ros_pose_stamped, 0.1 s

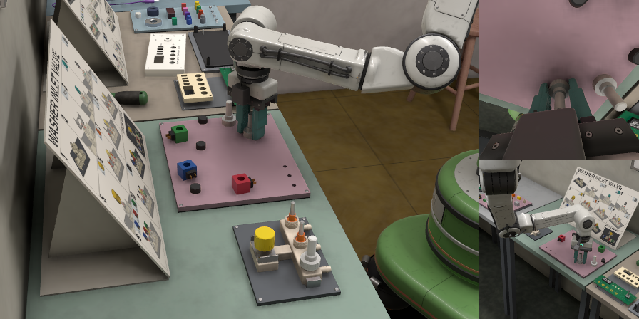R 687 -203 15, 0 0 -100, 19 -98 0, 31. Base. Camera 1449 757 744, -51 -66 -55, -80 60 2
pose: {position: {x: 0.6867, y: -0.2032, z: 0.0147}, orientation: {x: -0.995, y: -0.097, z: -0.001, w: 0.000}}
gripper: {position: 0.0307}
base: {forward: 0.0000, left: 0.0000, turn_left: 0.000}

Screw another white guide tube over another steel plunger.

pose: {position: {x: 0.6872, y: -0.2028, z: 0.0209}, orientation: {x: -0.995, y: -0.097, z: -0.001, w: 0.000}}
gripper: {position: 0.0005}
base: {forward: 0.0002, left: 0.0000, turn_left: 0.000}
